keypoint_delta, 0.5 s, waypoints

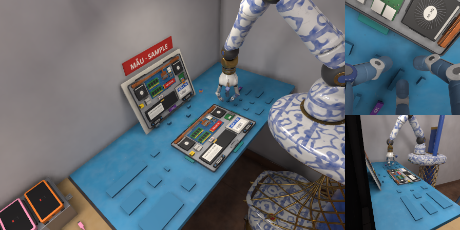R 190 718 889, 0 100 0, -74 0 68, 31, tips 0 -23 146, 21 12 146, -20 12 147. Base. Camera 775, -8 67 74, 99 12 0

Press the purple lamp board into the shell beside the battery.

R582509622497499504504499498t500500500i500500500m500500500 B500500500
